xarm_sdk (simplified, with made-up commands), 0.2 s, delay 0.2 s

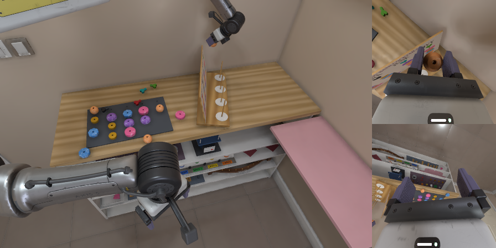R 507 -42 1175, 0 0 -100, 0 -100 0, 94. L -5 703 1116, -67 -3 -74, -4 100 0, 42. Base. Camera 665 -133 1679, -46 45 -76, 69 73 1
right.set_servo_cartesian([506.6, -41.8, 1175.1, -180.0, -0.1, 0.0])
right.set_gripper_position(850)
left.set_servo_cartesian([-5.0, 703.5, 1116.3, 179.9, -41.9, -177.4])
left.set_gripper_position(376)
base.move(0.0, 0.0, 0.0)

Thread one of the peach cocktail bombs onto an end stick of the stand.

right.set_servo_cartesian([506.4, -42.2, 1175.0, -180.0, 0.0, 0.0])
left.set_servo_cartesian([-5.2, 703.0, 1116.2, 179.9, -41.9, -177.4])
left.set_gripper_position(349)
base.move(33.2, 60.3, 0.0)
